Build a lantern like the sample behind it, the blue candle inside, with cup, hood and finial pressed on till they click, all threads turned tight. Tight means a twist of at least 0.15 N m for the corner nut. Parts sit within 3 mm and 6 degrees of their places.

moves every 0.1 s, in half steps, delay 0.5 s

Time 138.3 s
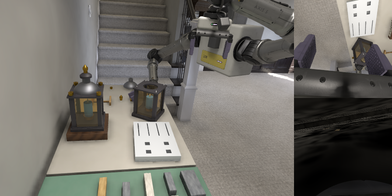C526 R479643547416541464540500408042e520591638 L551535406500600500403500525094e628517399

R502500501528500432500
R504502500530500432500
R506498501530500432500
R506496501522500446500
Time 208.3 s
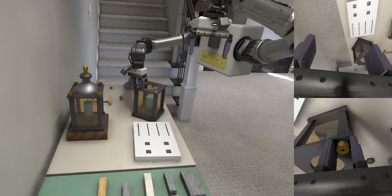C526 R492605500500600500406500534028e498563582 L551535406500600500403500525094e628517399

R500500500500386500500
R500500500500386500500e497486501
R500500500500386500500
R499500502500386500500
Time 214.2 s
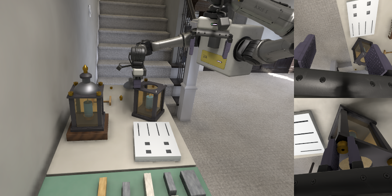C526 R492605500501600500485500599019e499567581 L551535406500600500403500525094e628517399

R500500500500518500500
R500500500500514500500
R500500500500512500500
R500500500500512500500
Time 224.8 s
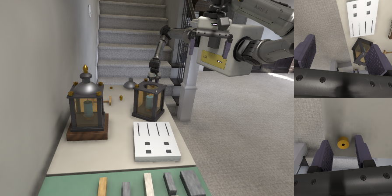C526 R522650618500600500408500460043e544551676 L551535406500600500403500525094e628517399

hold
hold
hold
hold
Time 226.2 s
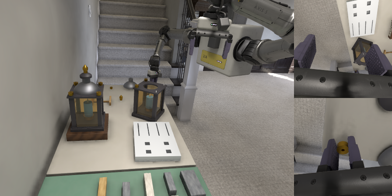C526 R520638605500600500426500433021e538554673 L551535406500600500403500525094e628517399

R507446391500414500500
R508446394500416500500
R511446396500416500500
R515446397500416500500e442486384
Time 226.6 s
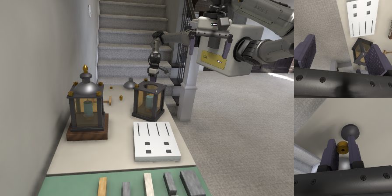C526 R519626580500600500480500402021e522562657 L551535406500600500403500525094e628517399

R519448397500416500500e449478383
R520448400498416499500
R525446399499416497500
R528446403500416500500
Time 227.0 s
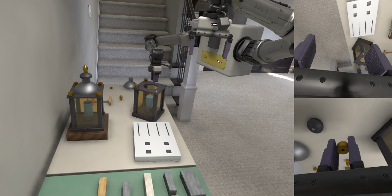C526 R520614557500600500543500410021e507565635 L551535406500600500403500525094e628517399

R529448406500418500500
R529458414500424500500
R521492444498450499500
R511524476498478499500
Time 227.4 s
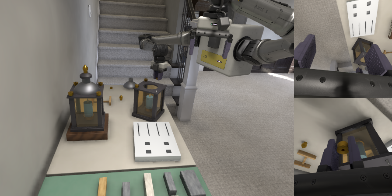C526 R524603535500600500588500453021e497560609 L551535406500600500403500525094e628517399

R503528497500494500500
hold
hold
hold
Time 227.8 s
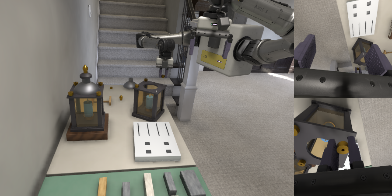C526 R531593516500600500600500509021e496555588 L551535405500600500403500525094e628517399

R499516502
R498530504
R500528504
R499518502
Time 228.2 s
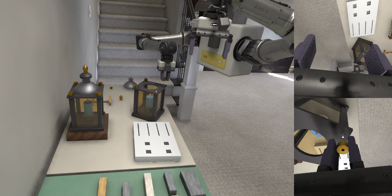C526 R531597514500600500599500514021e496557588 L551535406500600500403500525094e628517399

R500514500
R500514500
hold
R498502499
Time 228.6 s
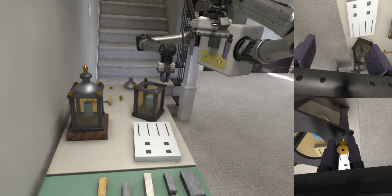C526 R531601515500600500599500514021e496560589 L551535406500600500403500525094e628517399

hold
hold
R500500500
hold
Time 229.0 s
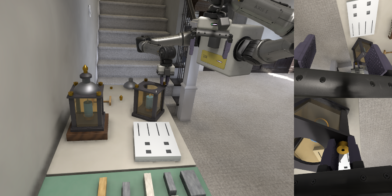C526 R531604515500600500599500514021e497561589 L551535406500600500403500525094e628517399

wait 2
R498500499500548500504
R498500499498596499500
R498500499500614500500
R498500499500614500500
R498500499500616500500
R498500499500616500500
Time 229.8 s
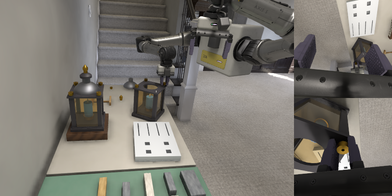C526 R531604515500600500600500510021e497562589 L551535406500600500403500525094e628517399

R498500499500616500500
R498500499500614500500
R498500499500614500500
R499500497500616500500e500502500
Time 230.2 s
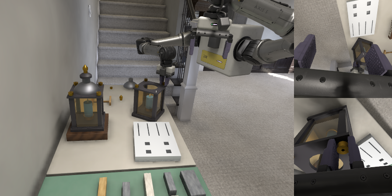C526 R531604515500600500574500433021e498566589 L552535406500600500403500525094e628517399

R499500497500616500500e496488498
R499500497500616500500
R498500499500616500500
R498500499500616500500e497490501
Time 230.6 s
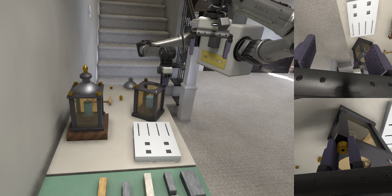C526 R532604515500600500497500400021e499570589 L552535406500600500403500525094e628517399

R498500499500616500500
R498500499500616500500e501500498
R498500499500616500500
R499500497500616500500e498494499
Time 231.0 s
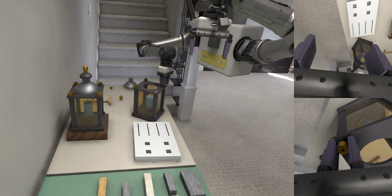C526 R531604515500600500422500437021e499570589 L551535406500600500403500525094e628517399

R498500499500616500500e498490499
R498500499500614500500
R498500499500614500500e504514502
R498500499500616500500e497490501
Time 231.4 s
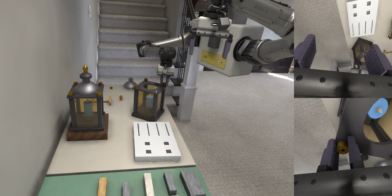C526 R531604515500600500402500518021e499570589 L552535406500600500403500525094e628517399

R498500499500616500500
R498500499500616500500e502508501
R498500499500616500500
R498500499500608500510
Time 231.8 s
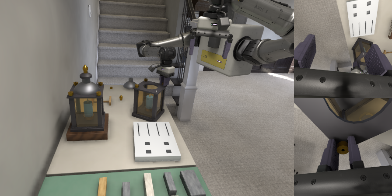C526 R531604515500600500449500586021e499570589 L552535406500600500403500525094e628517399

R498500499500568500507
R498498499500526500500
hold
hold
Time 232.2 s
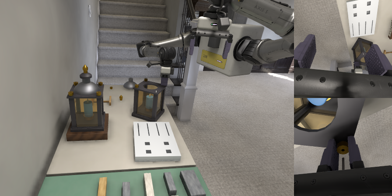C526 R531604515500600500532500595021e499571589 L552535406500600500403500525094e628517399

hold
R503500499500490500500
R503502499500450500500
R500500500500408500500e493478501
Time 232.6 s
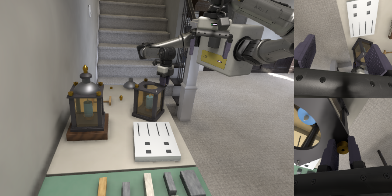C526 R531604515500600500568500573022e500573589 L552535406500600500403500525094e628517399

R498500499500386500500
R499500502500382500500
R500500500500382500500
R500500500500382500500
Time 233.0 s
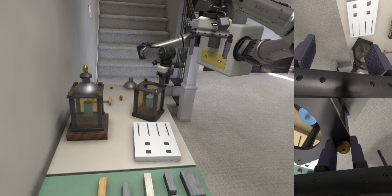C526 R531604515500600500562500578028e499572589 L551535406500600500403500525094e628517399

R500500500500382500500e493474501
R500500500500384500500
R500498500500384500500
R500500500500382500500
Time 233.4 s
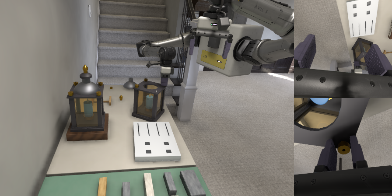C526 R531604515500600500484500599028e498567589 L551535406500600500403500525094e628517399

R500500500500382500500
R500500500500382500500
R500500500500382500500
R500500500500382500500
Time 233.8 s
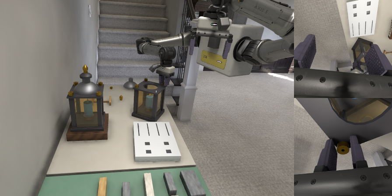C526 R531604515500600500414500551028e497563589 L551535406500600500403500525094e628517399

R500500500500382500500e497482501
R500500500500382500500
R500500500500384500500
R500500500500384500500
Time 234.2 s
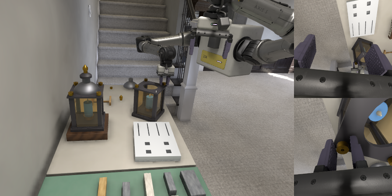C526 R531604515500600500406500467028e496560589 L551535406500600500403500525094e628517399

R500498500500382500500
R500500500500382500500
R500500500500382500500e497484501
R500500500500382500500
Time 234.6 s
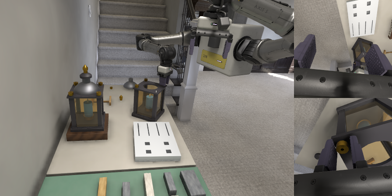C526 R531604515500600500465500406028e496557589 L551535406500600500403500525094e628517399

R500500500500382500500
R500500500500382500488
R500500500500382500500
R500500500500392500500
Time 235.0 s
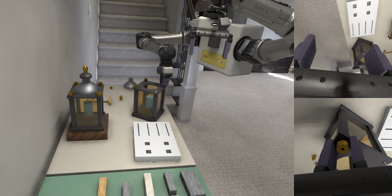C526 R531604515500600500549500413028e496554588 L551535406500600500403500525094e628517399

R500500500500432500500e499486497
R498500499500474500500
hold
R498500499500502500494
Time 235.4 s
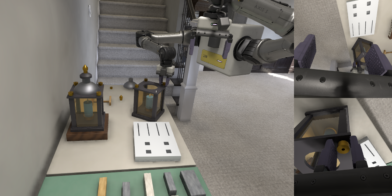C526 R531604515500600500598500483028e495551588 L551535406500600500403500525094e628516399

hold
hold
R498500499500548500500
R498500499500596500500
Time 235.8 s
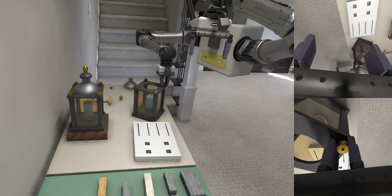C526 R531604515500600500597500524021e495550587 L551535406500600500403500525094e628517399

R498500499500616500500
R498500499500618500500
R498500499500618500500
R500500500500616500500
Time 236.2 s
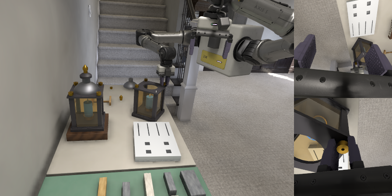C526 R531604515500600500598500520021e495550587 L551535406500600500403500525094e628517399

R500500500500616500500
R500500500500618500500e500508504
R500500500500618500500
R501500498500616500500
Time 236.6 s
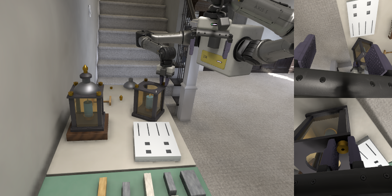C526 R531604515500600500579500439021e496553588 L551535406500600500403500525094e628517399

R501500498500616500500
R501500498500618500500
R499500497500618500500
R499500497500618500500e501512503
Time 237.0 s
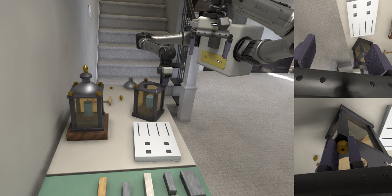C526 R531604515500600500504500400021e496556589 L551535406500600500403500525094e628517399

R499500497500618500500
R499500497500616500500
R499500497500616500500
R499500497500618500500e502514501
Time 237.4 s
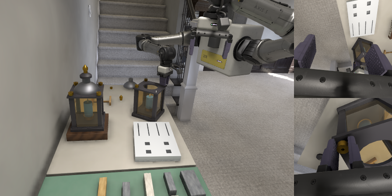C526 R531604515500600500426500432021e496560589 L551535406500600500403500525094e628517399

R497500497500618500500
R497500497500616500500
R497500497500618500500
R496500498499618502500
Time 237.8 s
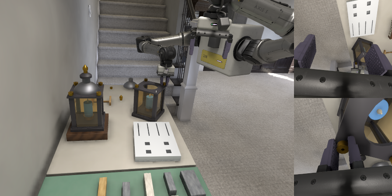C526 R531604515500600500401500513021e497563589 L552535406500600500403500525094e628517399

R496500498499618502500e504514502
R496500498500616500500
R496500498500618500500
R496500498500610500510
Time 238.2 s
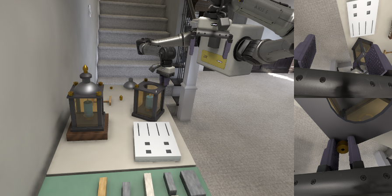C526 R532604515500600500446500584021e498567589 L552535406500600500403500525094e628517399

R498500499499568502507
R498500499499526502500
hold
hold
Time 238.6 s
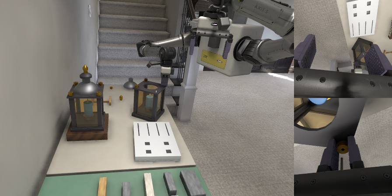C526 R532604515501600500530500596021e499571589 L552535406500600500403500525094e628517399

hold
R500500500500490500500
R500498500500450500500
R500498500500408500500
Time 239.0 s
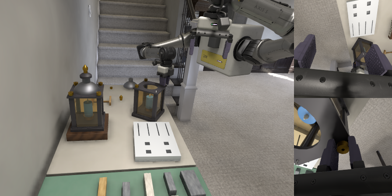C526 R531604515500600500566500575030e500573589 L551535406500600500403500525094e628517399

R500500500500388500500e493476501
R500502500500384500500
R500500500500382500500
R500500500500382500500
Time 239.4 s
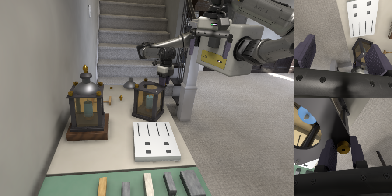C526 R531604515500600500561500579028e499572589 L551535406500600500403500525094e628517399

R500500500500382500500
R499500502500382500500e496478500
R498498499500382500500
R500500500500382500500
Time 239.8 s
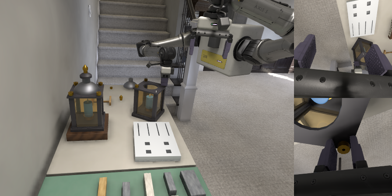C526 R531605515500600500483500599028e498567589 L551535406500600500403500525094e628517399

R500500500500382500500
R500500500500384500500
R500500500500384500500e496480500
R500500500499382502500
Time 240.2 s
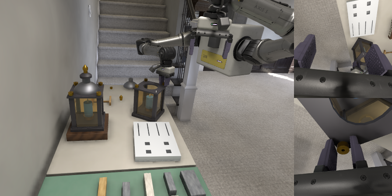C526 R531604515500600500413500550028e497563589 L551535406500600500403500525094e628517399

R500500500500382500500
R500498500500382500500
R500500500500382500500
R500500500500382500500
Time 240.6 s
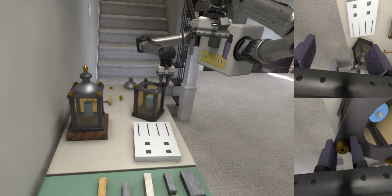C526 R531604515500600500406500466028e496560589 L551535406500600500403500525094e628517399

R500500500500384500500
R500500500500384500500e497482501
R500500500500382500500
R500500500500382500500
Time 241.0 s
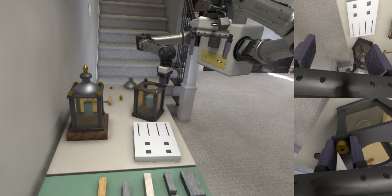C526 R531604515500600500467500406028e496557589 L551535406500600500403500525094e628517399

R500500500500382500500
R500498500498382499488
R500500500498382499500
R500500500500390500500
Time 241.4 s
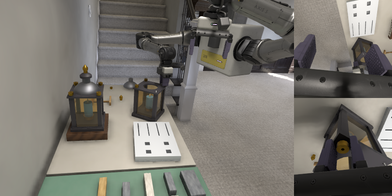C526 R531604515500600500551500414028e496553588 L551535406500600500403500525094e628516399

R500500500500432500500
R500500500500476500500
hold
hold
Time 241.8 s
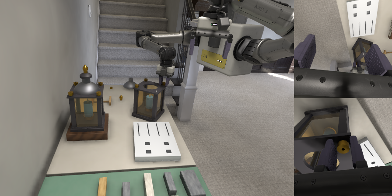C526 R531604515500600500599500484028e495551588 L551535406500600500403500525094e628516399

hold
hold
R498500499500548500500e499500502
R498500499500598500500
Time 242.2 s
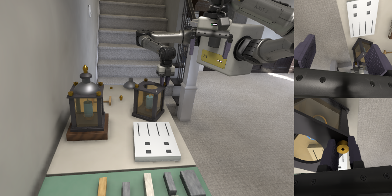C526 R531604515500600500597500526021e495551588 L552535406500600500403500525094e628516399

R498500499500616500500
R498500499500618500500
R498500499500618500500e501506498
R498500499500618500500
R500500500500618500500
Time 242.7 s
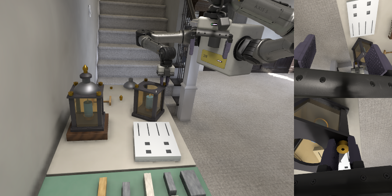C526 R531604515500600500600500491021e495551588 L551535406500600500403500525094e628516399

R500500500500618500500
R500500500500618500500
R500500500501618498500
R501500498501616498500
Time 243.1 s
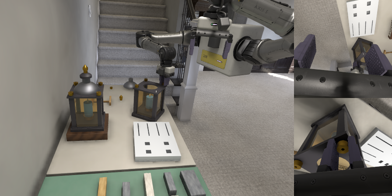C526 R531604515500600500557500418021e496553588 L551535406500600500403500525094e628517399

R499500497500618500500e502512501
R499500497500618500500
R499500497500618500500
R499500497500618500500e501510498
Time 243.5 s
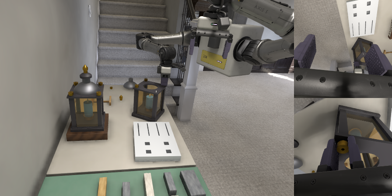C526 R531604515500600500473500404021e496557589 L551535406500600500403500525094e628517399

R499500497500618500500
R499500497500616500500
R499500497500618500500
R499500497500618500500
